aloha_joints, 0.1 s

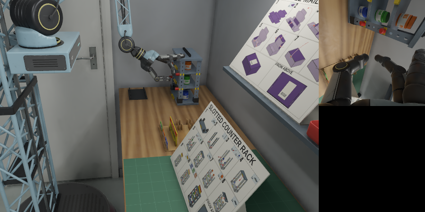R joints -51 51 -13 133 43 -50 -3, 617 241 1019, 81 -11 -57, 58 19 79, 15, tips 0 -21 176, 30 120 161, 0 18 178, -30 120 161. Torso joints 714. Base. Camera 349 -1068 1509, 15 88 -45, 99 -15 3
[-0.893, 0.894, -0.220, 2.323, 0.752, -0.878, -0.059, 0.10, 0.000, -0.021, 0.176, 0.030, 0.120, 0.161, 0.000, 0.018, 0.178, -0.030, 0.120, 0.161, 0.714, 0.000, 0.000, 0.000]

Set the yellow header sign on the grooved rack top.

[-0.758, 0.839, -0.240, 2.345, 0.610, -0.643, -0.070, 0.11, 0.000, -0.021, 0.176, 0.030, 0.123, 0.158, 0.000, 0.019, 0.179, -0.030, 0.123, 0.158, 0.715, 0.000, 0.000, 0.000]
